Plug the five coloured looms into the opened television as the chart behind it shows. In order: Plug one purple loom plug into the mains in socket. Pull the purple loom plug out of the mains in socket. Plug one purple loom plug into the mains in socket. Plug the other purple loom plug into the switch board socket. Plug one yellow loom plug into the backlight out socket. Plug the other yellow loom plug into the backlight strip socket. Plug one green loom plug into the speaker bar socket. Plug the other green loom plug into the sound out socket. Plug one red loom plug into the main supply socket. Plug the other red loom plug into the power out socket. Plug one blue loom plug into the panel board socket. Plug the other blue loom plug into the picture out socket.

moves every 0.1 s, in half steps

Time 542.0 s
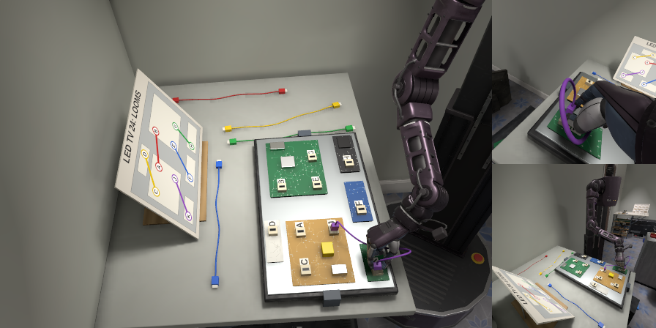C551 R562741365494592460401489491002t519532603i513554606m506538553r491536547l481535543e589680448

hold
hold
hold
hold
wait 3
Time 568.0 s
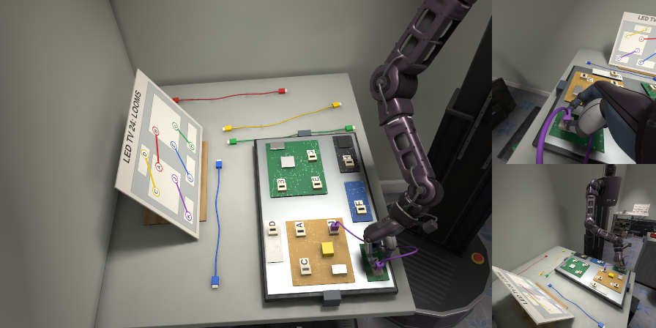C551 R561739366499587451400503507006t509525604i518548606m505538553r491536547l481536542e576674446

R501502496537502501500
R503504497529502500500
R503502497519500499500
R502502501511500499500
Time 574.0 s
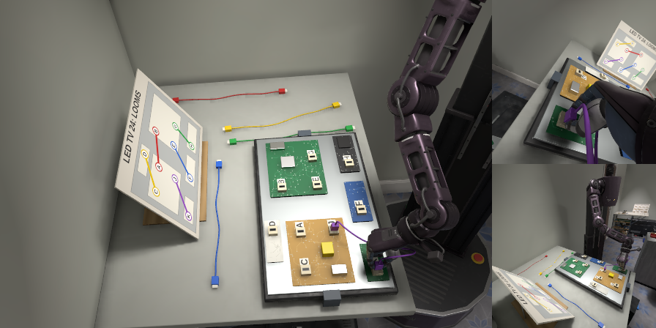C551 R561742365495598481401498517005t507525604i514547605m505538553r491536547l481536542e582672430

R499516498504500495500
R496516499501500490500
R496516499501500490500
R497514497
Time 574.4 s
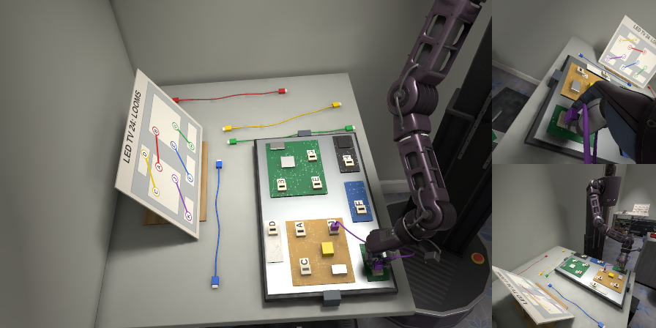C551 R561742365500598482402503517005t507525604i514547605m505538553r491536547l481536542e581671430

R501514498501500504500
R507514498500500513500
R511514499501500519500
R513514500501500519500
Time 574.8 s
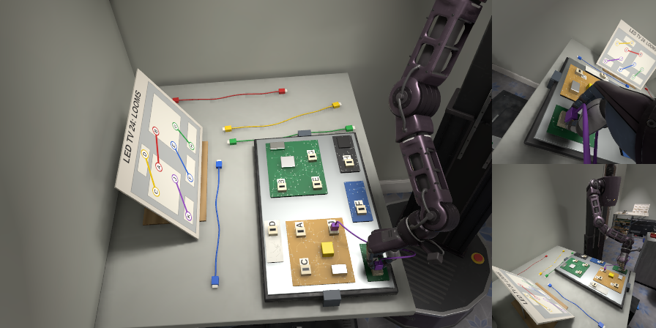C551 R561742365493598482402496518005t507525604i514547605m505538553r491536547l481536542e583672430

hold
R504514499502498501500
R501514498502498492500
R498514499502500488500
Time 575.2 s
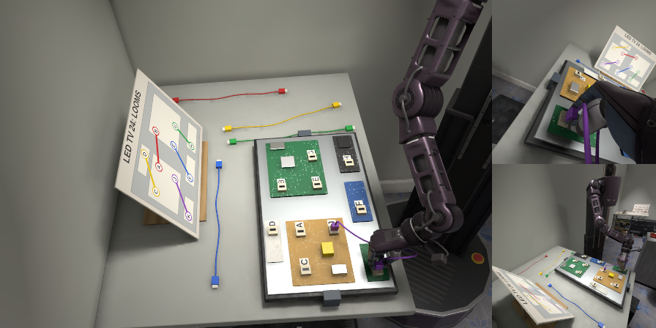C551 R562742365490598482402494517005t507526604i514548606m505538553r491536547l481536542e584672429

R498514499
hold
hold
R501514496506500502500
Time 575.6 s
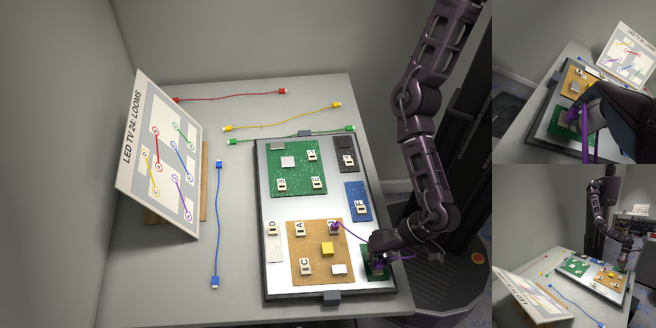C551 R561742365494598482402497518005t507526604i514548606m505538553r491536547l481536542e583672430

R501514496511500503500
R501514496511500503500
R501514496
R499514498504500495500
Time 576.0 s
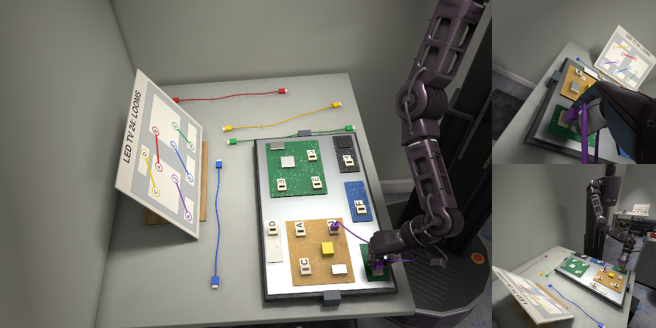C551 R562742364492599488402494518005t506526603i514548606m505538553r491536547l481536542e585671426

R494514498503500490500
R494514498501500490500
R494514498
R498516499501500504500
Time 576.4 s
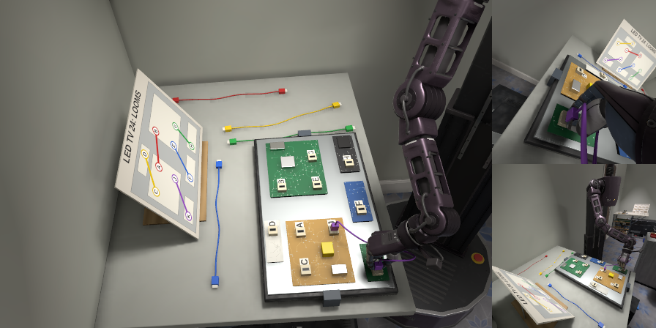C551 R561742364497599488402499518005t506526603i514548606m505538553r491536547l481536542e584670426

R504514499502500513500
R508514500501500517500
R510514501501498517500
hold
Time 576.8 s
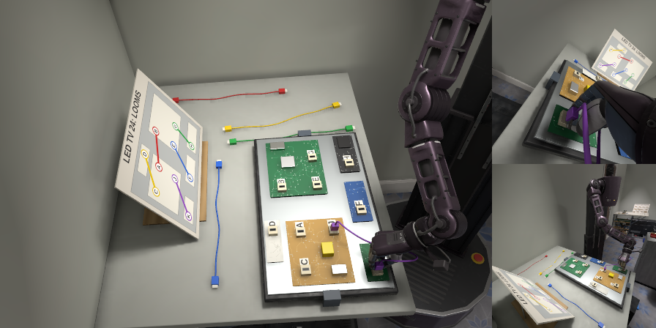C551 R562742364486598488402488518004t506527603i514549606m505538553r491536547l481536542e587671425

R504514499500500500500
R500516500500500492500
R496514499501500490500
R496514499500500492500
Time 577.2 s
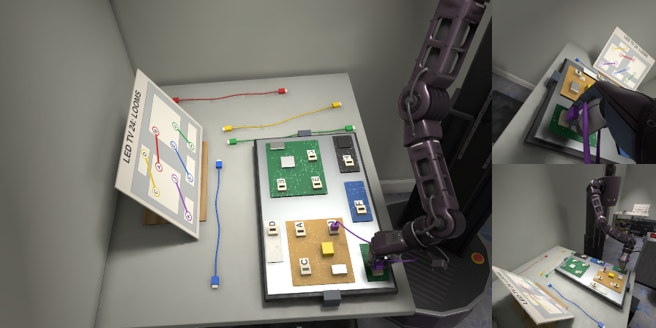C551 R562742364490599488402493518004t506527603i514549606m505538553r491536547l481536542e586671425

hold
hold
R500512500t510533484i507465478
R500508500t510531486i507467481
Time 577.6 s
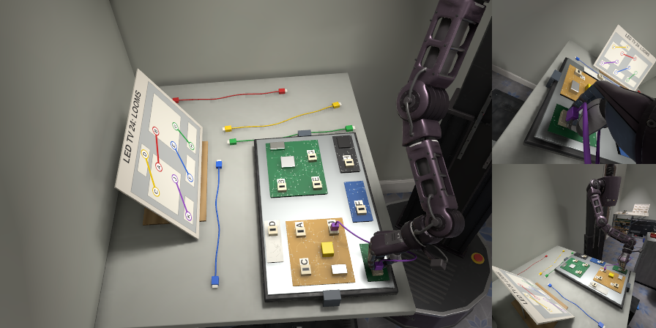C551 R562742364492599488402494518004t506527603i514549606m505538553r491536547l481536542e586671426

R500506500t509529488i506469483
R502504501t509528489i505470484
Rt509527489i505471485
R502506501t509527490i505472486
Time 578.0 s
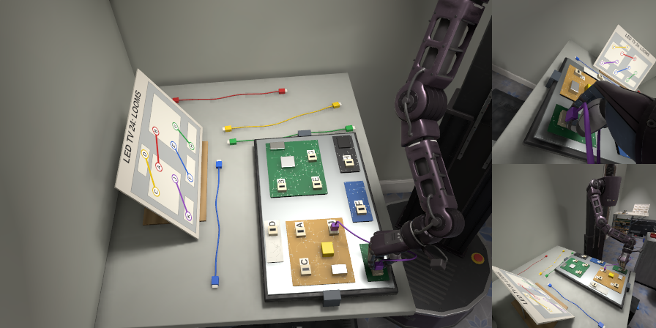C551 R562742364492599488402494518005t507526604i514549606m505538553r491536547l481536542e585671426

hold
Rt508526490
hold
Ri504473486
hold
R502502501t508524491i504474488
R502498501t508523492i504475489
R502496501t507522493i503476490
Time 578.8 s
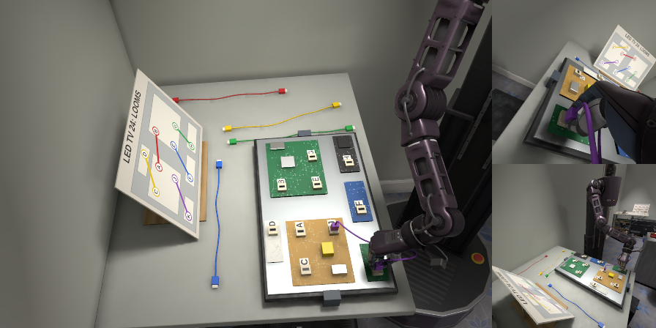C551 R562742364492599488402494518005t507526604i514549606m505538553r491536547l481536542e585671427

hold
R502498501
hold
hold
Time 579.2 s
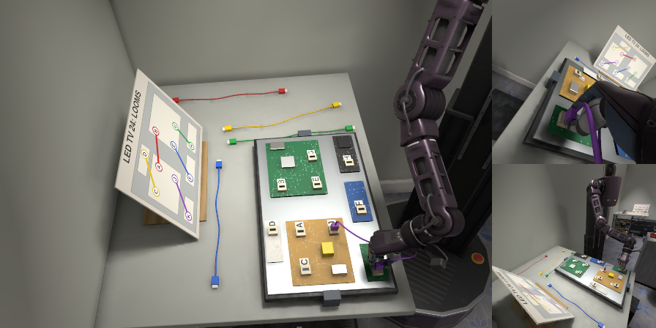C551 R562742364492599488402494518006t507525604i514548607m505538553r491536547l481536542e585671427

R502496499e509506505
Re518512510
R504496501
hold
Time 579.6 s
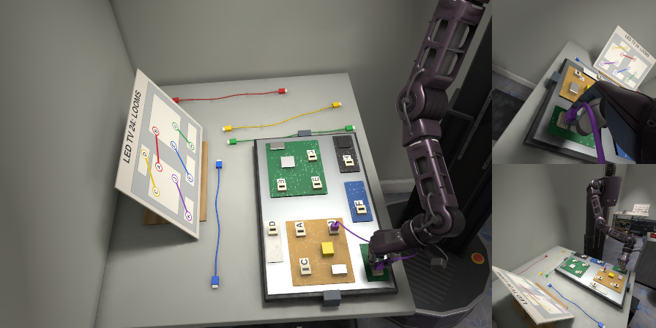C551 R562741364492599488402494518006t507525604i514548606m505538553r491536547l481536542e587673428

R502500501
hold
hold
R502496501t507522493i503478491e510504503
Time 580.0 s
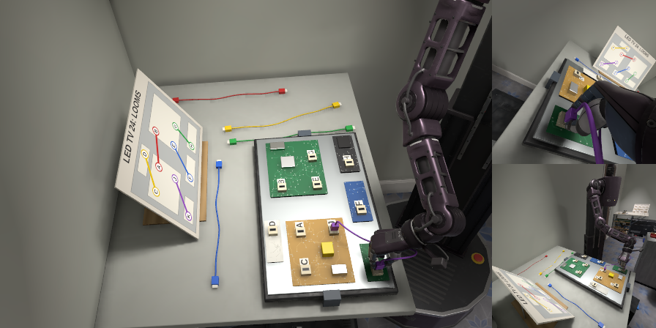C551 R562741364492599488402494518006t507524604i514548606m505538553r491536547l481536542e587673428

R502492499t507521493i503479491e520510508
R502482501t507521494e538518513
R499472504500498500500e548522521
R494458513t507520494i502480492e554524529
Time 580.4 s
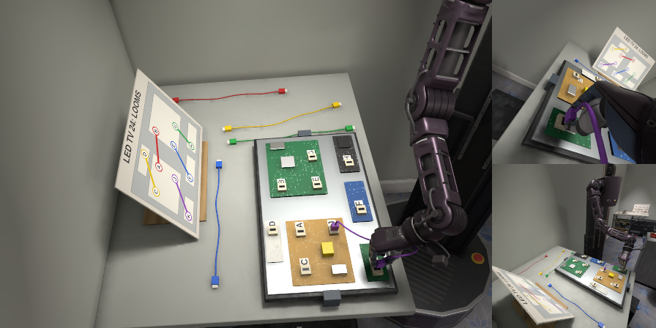C551 R561737365493599488402495518006t507524605i515547606m505538553r491536547l481536542e593676431

R489448522499496502500e554524535
R481438534499492502500e551524545
R473430546499488502500e544522549
R463430560501486502500e534518552
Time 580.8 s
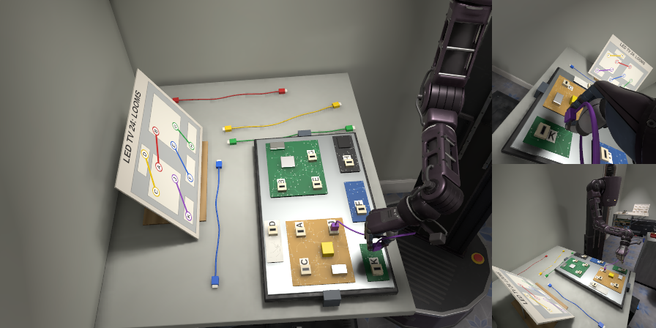C551 R557725371493599487401495512006t507524605i516547607m505538553r491536547l481536542e604681440

R456438568506484502500e525514547
R448450576512484502500e518508537
R442462581520486502500e512506522
R438476581529490502500e506502508
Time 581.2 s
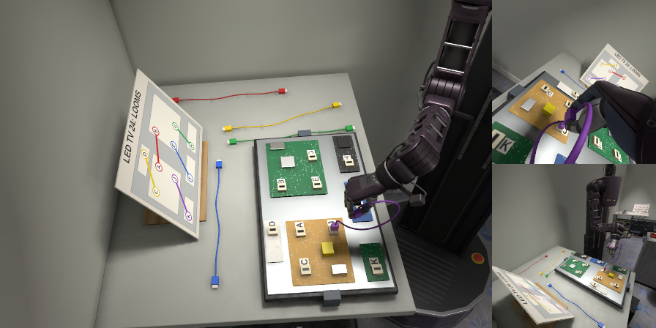C551 R547714387493600494400494501006t507524605i516547607m505538553r491536547l481536542e608683448

R435488578532494504500e497500497
R430498579536500505500e485498495
R430506581538504505500e471498500
R429516583536508505500e465498504
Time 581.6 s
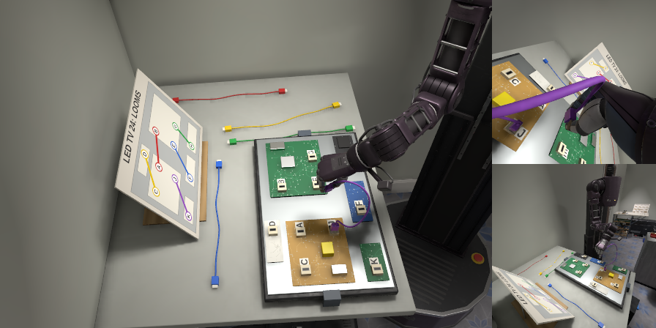C551 R532714405491598518400491498006t507524605i516547607m505538553r491536547l481536542e605683447

R431522584534510504500e470496497
R431528584533512502500e472494487
R436534581532512499500e466492488
R440540576531510495500
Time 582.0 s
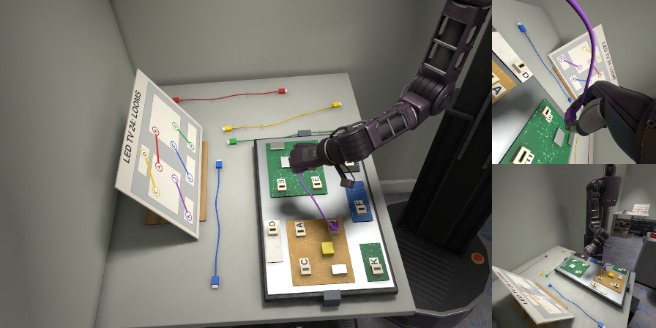C551 R517719423493591541401491504006t507524605i516547607m505538553r491536547l481536542e598682446

R443546572528510492500
R449546564524510489500
R461540553520508489500
R472532537514504489500
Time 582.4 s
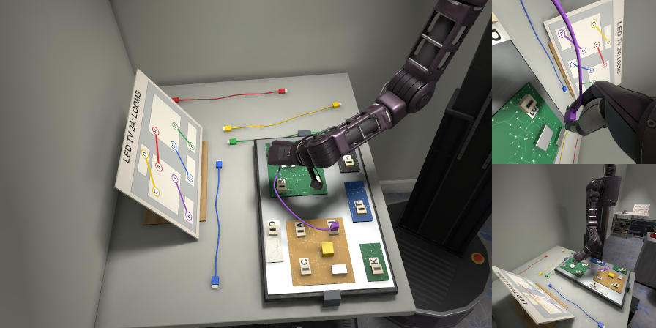C551 R507728437503582557400497509006t507524605i516547607m505538553r491536547l481536542e585678446

R482526524509502492500
R492518514506502495500
R498510506
R500504500
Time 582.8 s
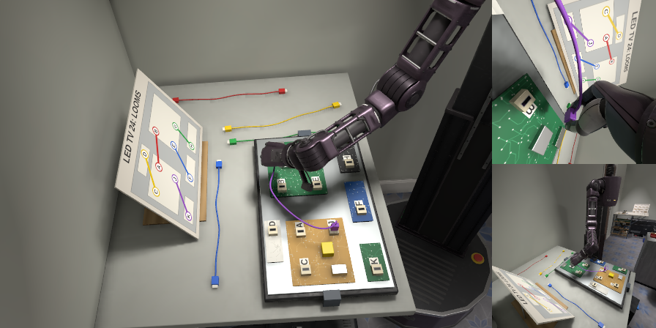C551 R504733441507579561401501511006t507524605i516547607m505538553r491536547l481536542e580676445

hold
hold
hold
R502504501
R502518501e500518500
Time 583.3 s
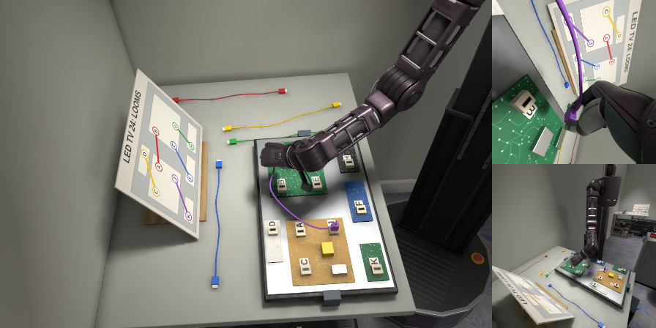C551 R504733440507579561401500511006t507524605i516547607m505538553r491536547l481536542e580676445

R502532501e500536500
R502544499e500546500
R502544499e498544499
R502536499e499540502
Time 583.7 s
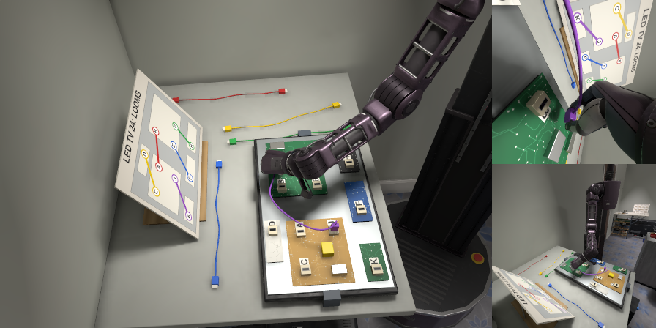C551 R504742440507579561401500511006t507524605i516547607m505538553r491536547l481536542e580684445

R502518501e499526502
R502504501
hold
hold
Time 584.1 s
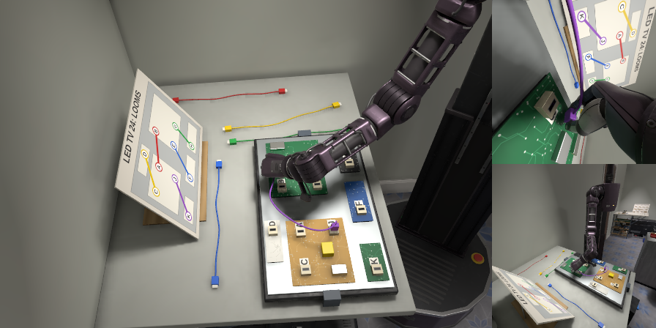C551 R504744441507579561401500511006t507524605i516547607m505538553r491536547l481536542e580687445

hold
Rt506518495i500482492
Rt503508498i500492497
Rt500499500i499501500
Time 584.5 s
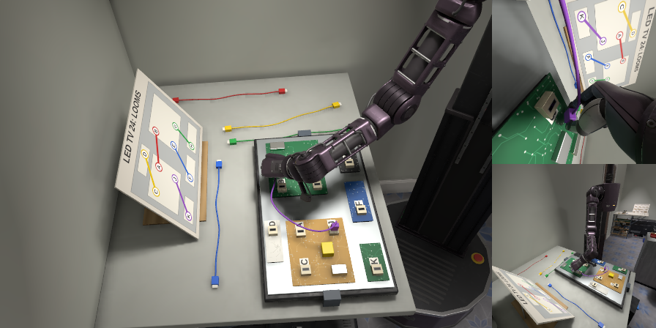C551 R504744440507579561401500511005t506525604i519546606m505538553r491536547l481536542e580687445

Rt501497500i497504500
Rt501495500i499505500
Rt503489500i499515499m500499503r500499502l500499501
Rt504490500i497515499m500499506r500498505l501498503
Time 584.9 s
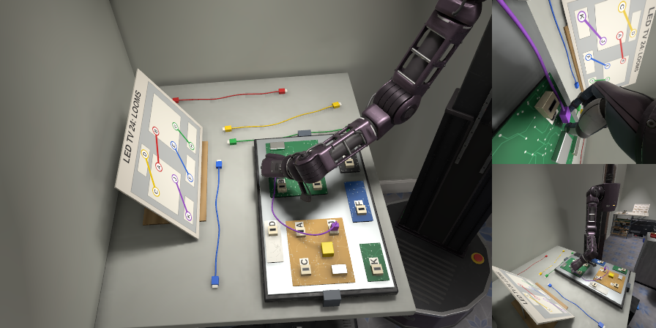C551 R504744440507579561401500511014t507519605i516553607m505538553r491536547l481535543e580687445

Rt505496500i497509499m500498506r500500504l500499503
Rt503502500i497502499m500500506r500500502l501499505
Rt502504500i499498500m500500504r500500502
Rl500500502
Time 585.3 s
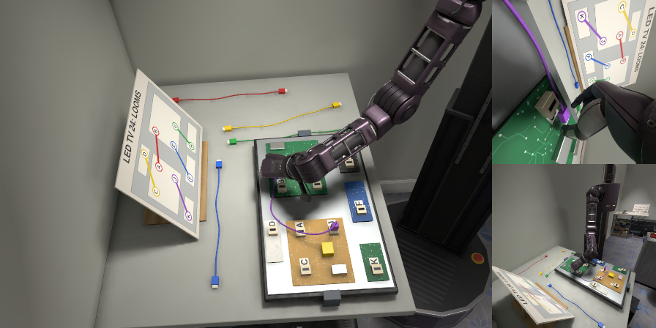C551 R504744440507579561401500511021t512516605i513562605m505536561r491535551l482533548e580687445

Rt501502500i500499500l500500501
Rm500500501r500500502l500500501
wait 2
R502496499r500500501l500500501
R501492498r500500501
R501486496
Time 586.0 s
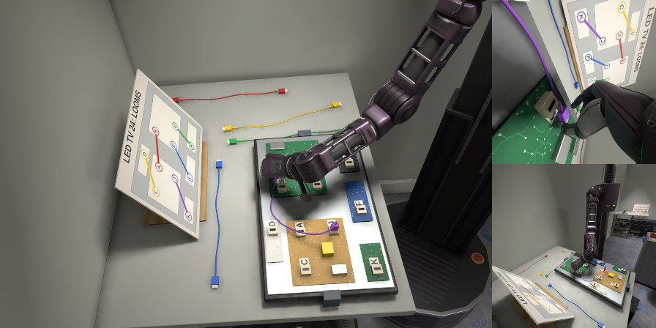C551 R504744440507579561401500511019t512518605i513561605m505536562r491534555l482533550e580687445

R502478494l501499500
R502476492
R502474492
R502480494
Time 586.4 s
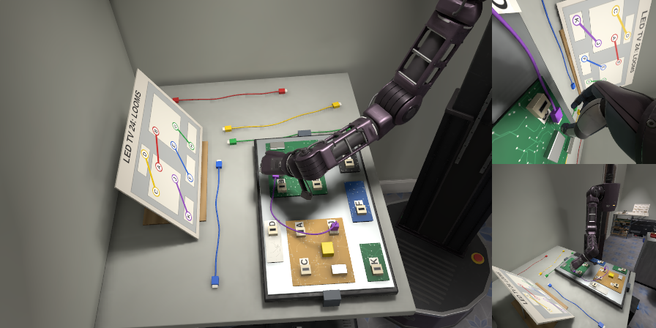C551 R504739439507579561401500511019t512518605i513561605m505536562r491534555l482533550e581687445

R501484496
hold
hold
hold
R502498499
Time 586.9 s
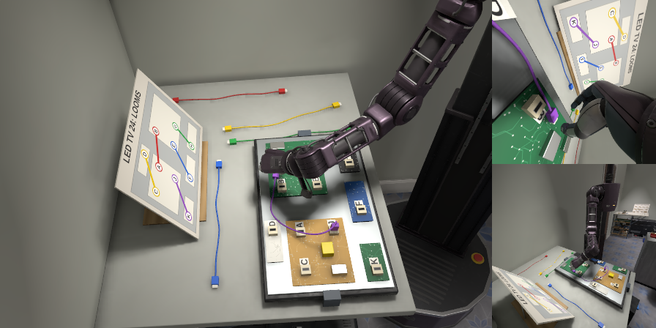C551 R504737438507579561401500511019t512518605i513561605m505536562r491534555l482533550e581687445

hold
hold
R503504497501502498500
R504510495501506496500
R502520492504510495500
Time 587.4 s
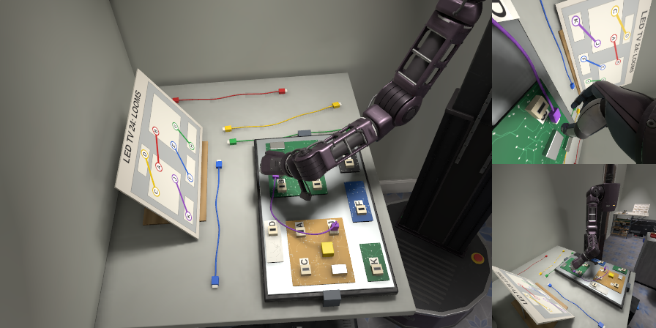C551 R504739438510579561401502513019t512518605i513561605m505536562r491534555l482533550e580687443

R503528490504512493500
R503528490502510492500
R504526493502508494500
R503518497
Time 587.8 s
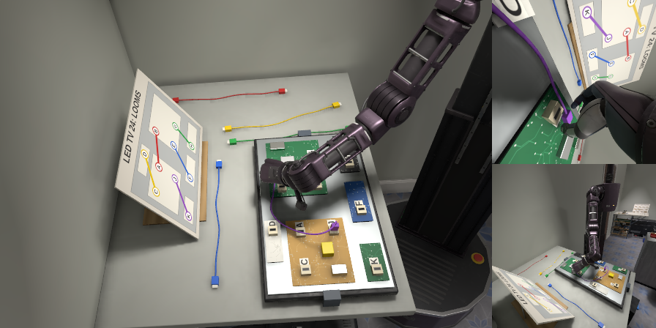C551 R505745436518576562402506520019t512518605i513561605m505536562r491534555l482533550e574682438

R502510499
hold
hold
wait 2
Rt500505500i499495500
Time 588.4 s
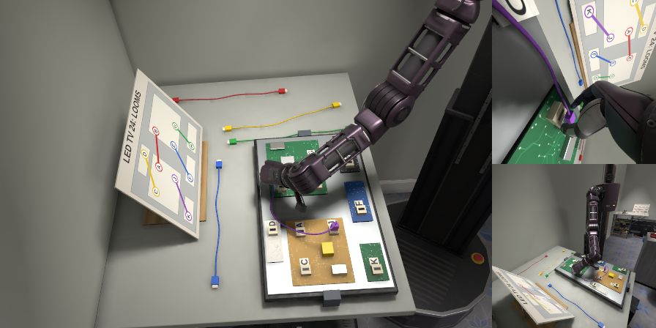C551 R505745436518577562402506520019t512518605i513561605m505536562r491534555l482533550e573681437

hold
Rt500505500i500494500
Rt500505500i500500499
Rt500504500
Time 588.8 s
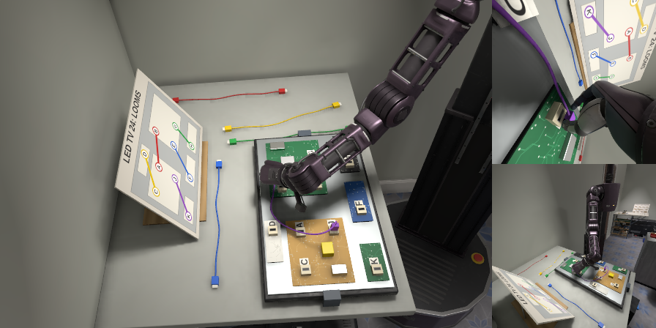C551 R505745436518576562402506520012t513524605i512560606m505536562r491534555l482533550e573681437

Rt500504500
Rt500504500
Rt500504500i500501500
Rt500505500
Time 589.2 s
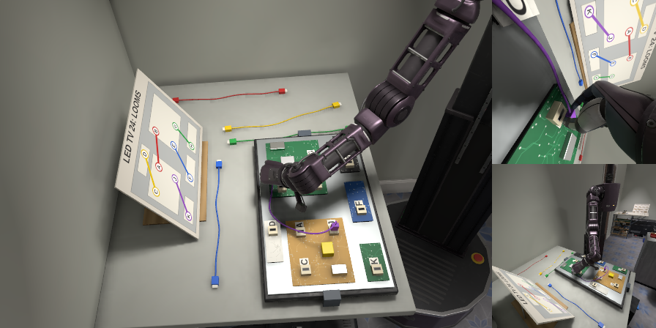C551 R505745436518577562402506520008t513528605i512561605m505536562r491534555l482533550e573681437

Rt500505500
Rt500505500
Rt500505500
Rt500505500
